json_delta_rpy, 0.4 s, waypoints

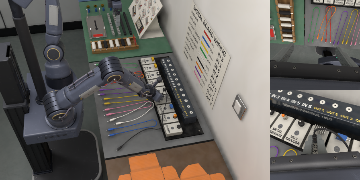R 626 -69 77, 62 32 -71, 46 -89 0, 10. L 429 292 387, 0 0 -100, 0 -100 0, 110. Base. Camera 213 -1123 1328, 16 66 -73, 98 -21 3

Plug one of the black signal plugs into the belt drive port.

{"right": {"position": {"x": -0.1, "y": 0.2, "z": -10.0}, "rotation": {"roll": 0.5, "pitch": -0.4, "yaw": 0.0}, "grip": 0.00}, "left": {"position": {"x": 0.2, "y": -0.1, "z": 0.0}}, "base": {"forward": -0.1, "left": -0.1, "turn_left": 0.0}}
